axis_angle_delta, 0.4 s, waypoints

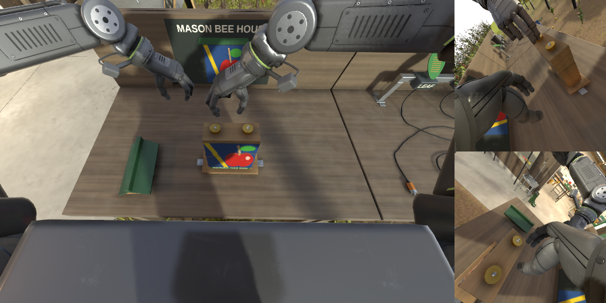R 397 2 256, 0 -1 -100, -5 100 -1, 40, tips 13 13 104, 20 66 105, 5 66 105, -8 34 56, -18 33 50. L 480 147 222, 0 0 -100, -5 100 0, 40, tips 13 -13 104, 20 -65 105, 5 -66 105, -8 -34 56, -18 -33 50. Base. Camera 119 2 564, 47 0 -88, 1 -100 0

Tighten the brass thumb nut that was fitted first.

right position: -2.0 3.6 -1.6; rotation: 0.04 0.04 1.00 12.3; gripper: 4.1; thumb: 0.0 0.0 0.0; index: 0.1 0.0 0.0; middle: 0.0 0.0 0.0; ring: 0.0 0.0 0.0; little: 0.0 0.0 -0.1
left position: 0.1 0.3 0.0; rotation: 0.42 0.29 0.86 0.5; gripper: 4.0; thumb: 0.0 0.0 0.0; middle: -0.1 0.0 0.0; little: -0.1 0.0 -0.1
base: 0.0 0.0 0.0
